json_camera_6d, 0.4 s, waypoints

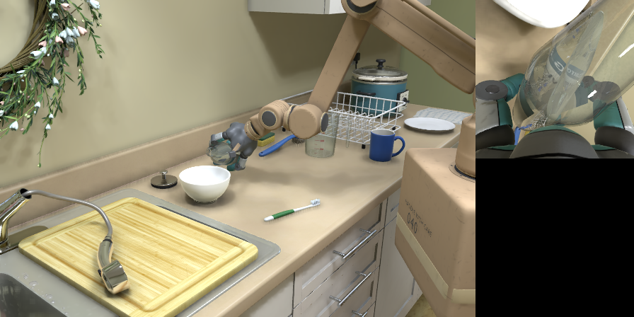R -38 -23 1448, -65 44 63, -39 -89 22, 71, tips 0 -52 119, 33 19 118, -41 24 119. Camera 565, 0 -94 -34
{"arm": {"position": [-0.038, -0.023, 1.448], "rotation": [-0.655, 0.105, -0.748, -0.392, -0.894, 0.218], "gripper": 0.071, "thumb": [0.000, -0.052, 0.119], "index": [0.033, 0.019, 0.118], "middle": [-0.041, 0.024, 0.119]}}

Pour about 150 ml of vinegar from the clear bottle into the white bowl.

{"arm": {"position": [-0.037, -0.036, 1.445], "rotation": [-0.662, 0.284, -0.694, -0.459, -0.886, 0.075], "gripper": 0.054, "thumb": [0.000, -0.033, 0.115], "index": [0.024, 0.014, 0.114], "middle": [-0.023, 0.014, 0.113]}}
